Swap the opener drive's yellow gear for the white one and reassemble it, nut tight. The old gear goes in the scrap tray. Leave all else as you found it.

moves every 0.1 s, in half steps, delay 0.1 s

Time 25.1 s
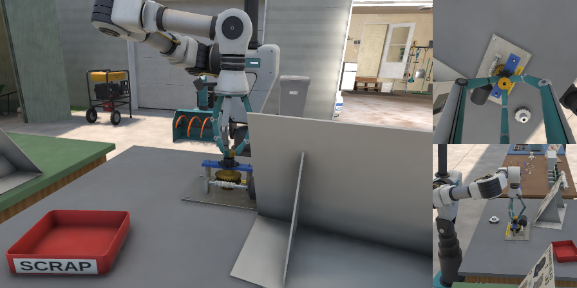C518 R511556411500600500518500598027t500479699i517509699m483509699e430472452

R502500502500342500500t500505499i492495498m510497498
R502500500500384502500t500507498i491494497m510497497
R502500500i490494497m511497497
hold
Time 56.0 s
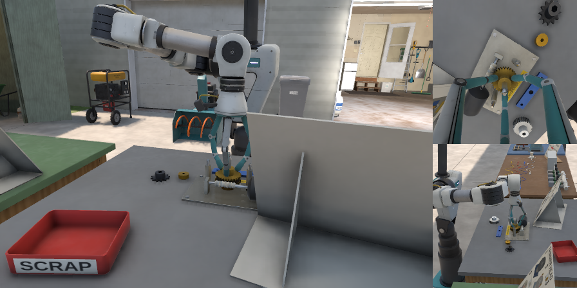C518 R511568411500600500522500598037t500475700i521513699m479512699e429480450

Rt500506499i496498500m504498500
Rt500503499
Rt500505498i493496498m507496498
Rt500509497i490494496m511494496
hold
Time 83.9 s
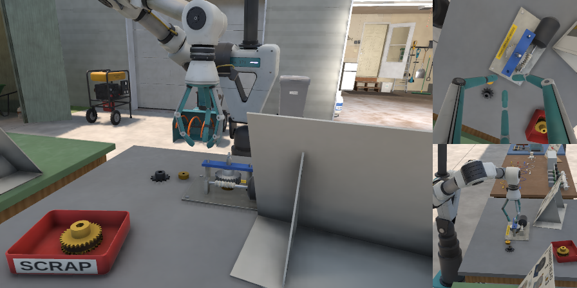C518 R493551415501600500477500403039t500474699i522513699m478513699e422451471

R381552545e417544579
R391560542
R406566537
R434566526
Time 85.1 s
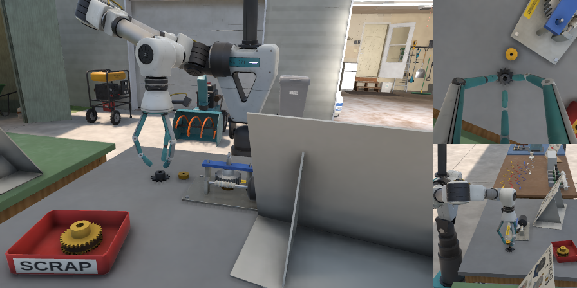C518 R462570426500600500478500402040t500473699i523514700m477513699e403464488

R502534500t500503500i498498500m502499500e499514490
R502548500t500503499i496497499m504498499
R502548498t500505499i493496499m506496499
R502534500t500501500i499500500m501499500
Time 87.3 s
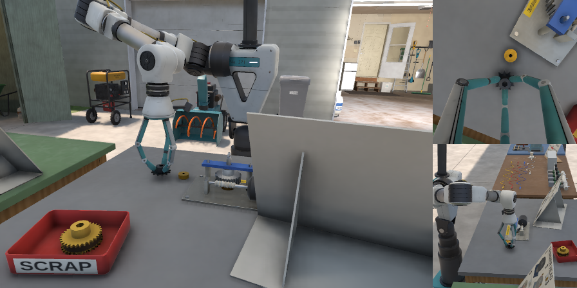C518 R464573426500600500478500402025t500481699i516509699m484510699e404465486

R602408472e563440452
R614416469e572448440
R624426465e578450436
R628434463e584458433
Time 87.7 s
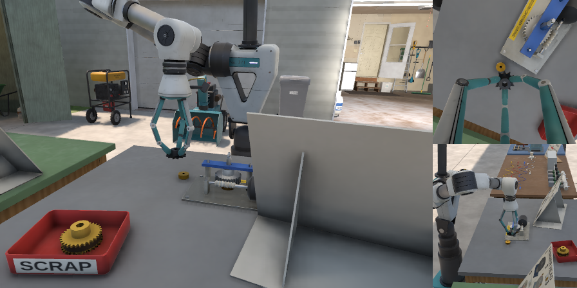C518 R477558421499600500478500402025t500481699i516509699m484510699e413455479

R632444464e590466429
R632456464e592476429
R622474465e586486435
R606492470e575496442
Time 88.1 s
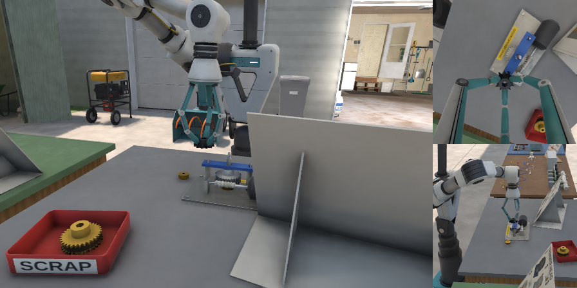C518 R497549415499600500478500402025t500481699i516509699m484510699e428449468

R573510480
R545520491
R520518497
hold
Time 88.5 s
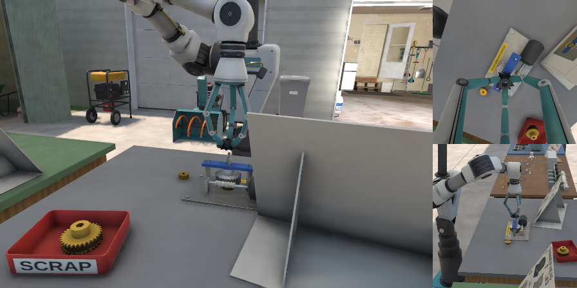C518 R510550411499600500478500402025t500481699i516509699m484510699e438448460

hold
hold
hold
R502500500500504500500
R502504500500506500500
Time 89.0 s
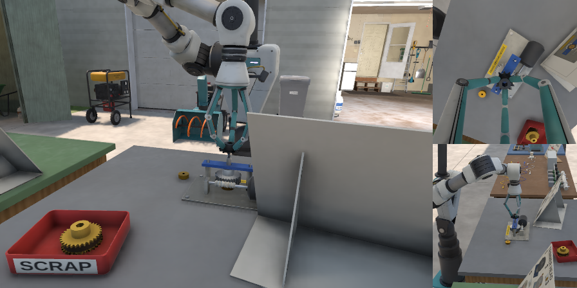C518 R511551411500600500478500402025t500481699i516509699m484510699e439449459

R502510500500506500500m508493497
R502518500
R502526500
R502528500
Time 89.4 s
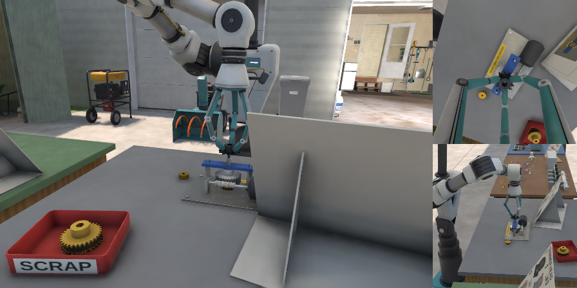C518 R511553411500600500475500403025t500481699i516509699m484509699e439450459

R502530502
R502528502
R502528502
R504526502t500505499i493496498m507496498e502510492
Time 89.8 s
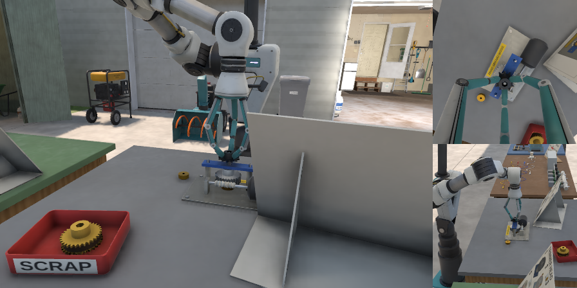C518 R511558411500600500475500403025t500481699i516510699m484509699e439452457

Rt500502499i498499499m502499499
R502508500t500499500i501500500m499500500
Rt500499500i501501500m499500500
Rt500498500i502501500m498501500
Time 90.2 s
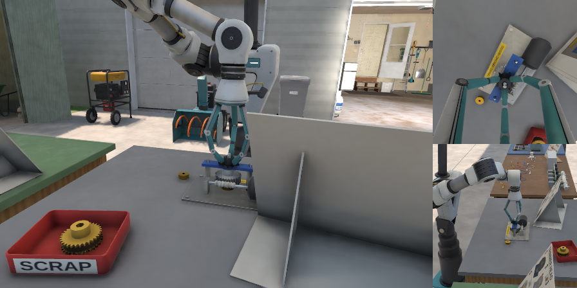C518 R511561411500600500475500403027t500480699i517510699m482510699e439453456

hold
hold
Ri501501500
Rt500499500i502501500m499501500
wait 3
R504480502
R502460502t500496501i503502501m497502501
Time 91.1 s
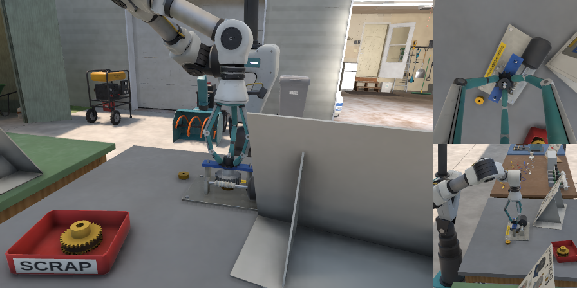C518 R511561411500600500475500403033t500477699i520512699m480511699e439453456

R500440502500490500500t500495501i504502501m496503501
R496430506500476500500i504502500
R481438511500454500500t500498500m498501500e466492528
R467454520500436500500e454504529
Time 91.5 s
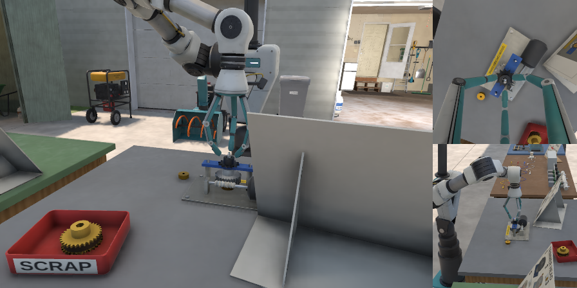C518 R511554411500600500479500402042t500473700i524514700m477514700e438451458

R452474527500422500500e442516533
R444490531500416502500
R442502531500414502500
R442510531500412502500
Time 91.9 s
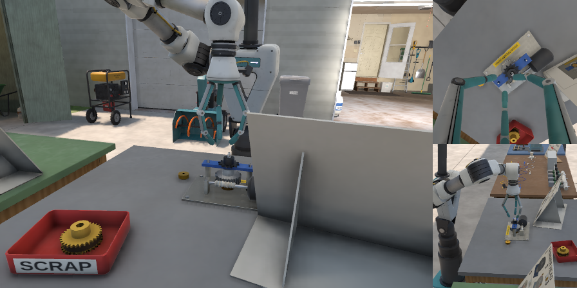C518 R504549414500600499516499401044t500472700i525514699m476514700e430452463

R444516531502412500500
R446522531502412500500e438544532
R446526529500412500500e446540533
R448530529500412502500
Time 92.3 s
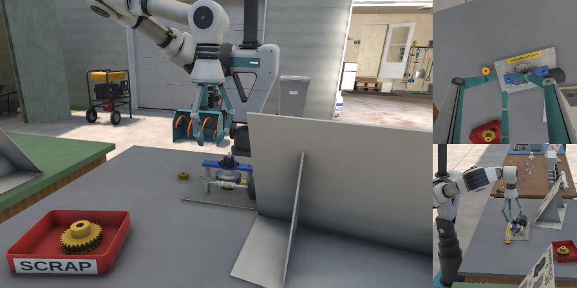C518 R495551419501600500560500420044t500472700i525514699m476514700e420458468

R450534527500412502500
R454538527500412502500
R457544524500414500500
R461548522500414500500e460550526
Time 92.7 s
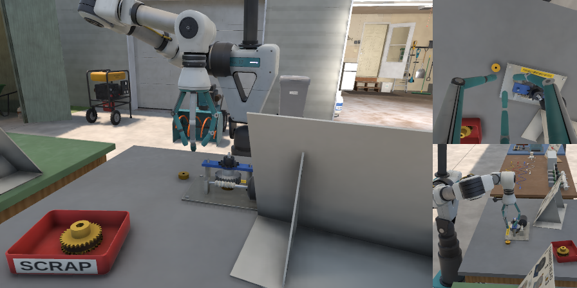C518 R486556423500600500590500456044t500472700i525514699m476514700e412465473

R469554518500412502500e467548518
R475558515500414502500e475544513
R485556511500428502500
R494552508500446500500
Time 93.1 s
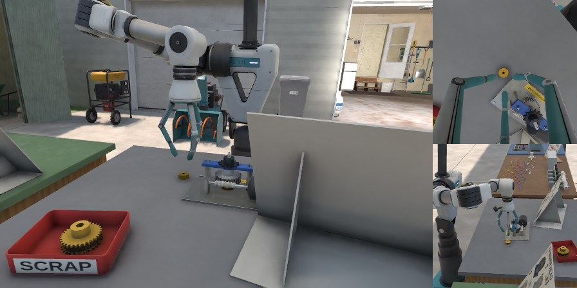C518 R480565426500600500600500502044t500472700i525514699m476514700e406472476

R500536504500468500500
hold
hold
hold
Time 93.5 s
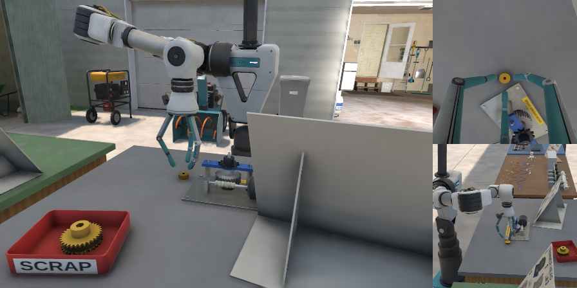C518 R479571427500600500597500525044t500472700i525514699m476514700e405477476

hold
R502518502
R502536502t500503500i498499500m503499500
R502548502t500504499i497498499m505497499
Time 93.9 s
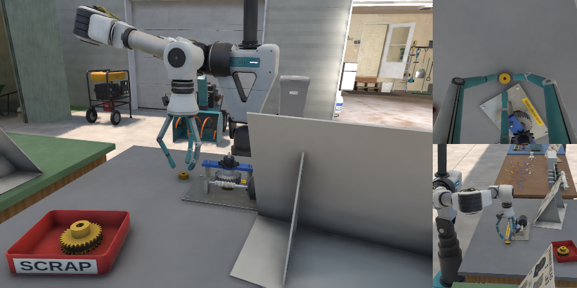C518 R479573427500600500597500526044t500472700i525514699m476514700e405477476

R502548500t500508498i491495498m510494497
R502532500t500501500i500499500m501499500
Ri501500501m497502501
R502506502t500497501m495503501
